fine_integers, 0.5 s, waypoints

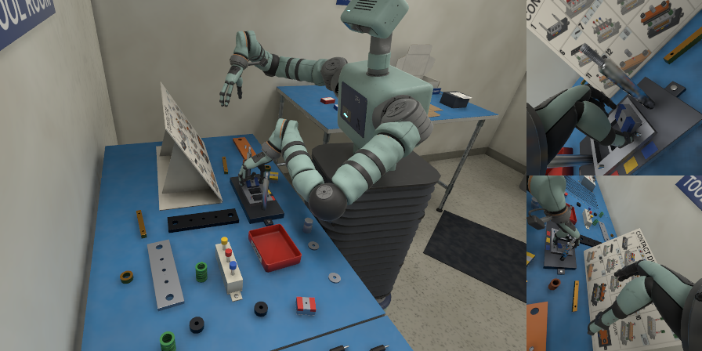R 491 -168 241, 0 0 -100, 64 77 0, 81, tips 13 -10 103, 18 89 104, 3 90 105. L 454 71 48, 0 -1 -100, -99 -14 0, 34, tips 13 -8 104, 13 -71 105, 5 -37 63. Base. Camera 629 914 619, -21 -82 -53, -98 20 7
49081,-16774,24131,10589,29556,-14,8060,1271,-1043,10328,1782,8905,10425,340,8967,10526,45360,7120,4815,23725,-20507,25,3358,1278,-778,10433,1308,-7109,10526,502,-3682,6271,0,0,0

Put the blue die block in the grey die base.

49083,-16763,24129,10590,29559,-30,8060,1258,-1031,10331,1784,8896,10429,337,8961,10529,45359,7117,4836,23724,-20506,31,2794,1277,-893,10441,1310,-6192,10528,468,-3627,6331,0,0,0
